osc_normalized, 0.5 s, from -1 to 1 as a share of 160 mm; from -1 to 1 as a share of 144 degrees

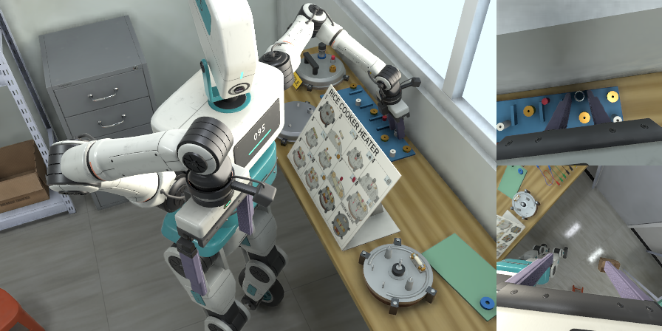R 326 -389 550, 0 0 -100, 0 -100 0, 128. L 312 599 30, 17 22 -96, 79 -61 0, 40. Base. Camera 674 -769 1299, -41 56 -72, 84 54 -6

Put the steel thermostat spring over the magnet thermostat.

[0.000, 0.000, 0.000, 0.000, 0.000, 0.000, -1.00, 0.001, 0.002, -0.019, 0.000, 0.000, 0.000, 0.68, 0.000, 0.000, 0.000]
